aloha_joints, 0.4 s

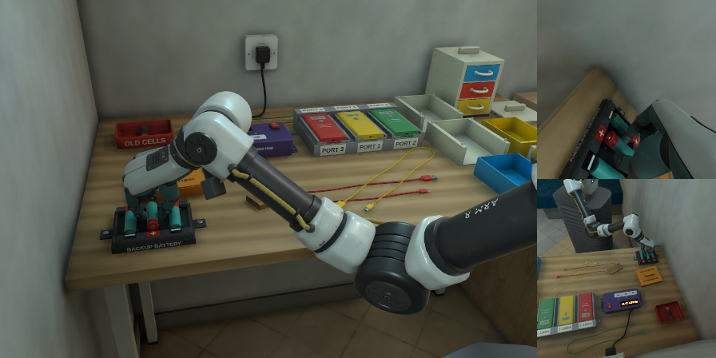R joints 35 20 99 23 -80 -30, 612 -342 35, 23 -26 -94, 88 47 8, 5, tips 15 32 124, 16 59 126, 6 45 62, -10 43 56, -22 42 50. Torso joints 241. Base. Camera 254 203 467, 24 -83 -50, -96 -29 2
[0.604, 0.347, 1.728, 0.405, -1.397, -0.521, 0.06, 0.015, 0.032, 0.124, 0.016, 0.059, 0.126, 0.006, 0.045, 0.062, -0.010, 0.043, 0.056, -0.022, 0.042, 0.050, 0.241, 0.000, 0.000, 0.000]

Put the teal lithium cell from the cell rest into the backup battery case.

[0.587, 0.338, 1.708, 0.397, -1.362, -0.531, 0.00, 0.018, 0.050, 0.118, 0.019, 0.042, 0.120, 0.006, 0.046, 0.062, -0.010, 0.044, 0.056, -0.022, 0.042, 0.050, 0.241, 0.000, 0.000, 0.000]
